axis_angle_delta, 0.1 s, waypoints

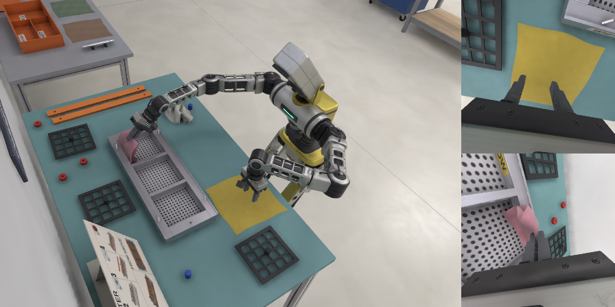R 759 -296 112, 74 1 -67, 67 0 74, 4. L 459 224 122, 0 0 -100, 1 -100 0, 50. Base. Camera 1080 845 1267, -43 -54 -73, -84 54 9

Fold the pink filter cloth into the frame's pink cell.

right position: -1.5 0.0 -1.4; rotation: -0.04 1.00 0.02 1.5; gripper: 0.0
left position: 0.0 0.0 0.0; rotation: -0.95 0.31 0.05 0.8
base: 0.0 0.0 0.0
